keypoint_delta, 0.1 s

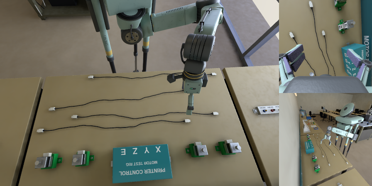R 210 516 202, 17 95 -27, -18 -24 -95, 120. Base. Camera 711, 1 91 41, 100 -1 0

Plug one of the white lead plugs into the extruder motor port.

R508501502488503503519497500 B500500500
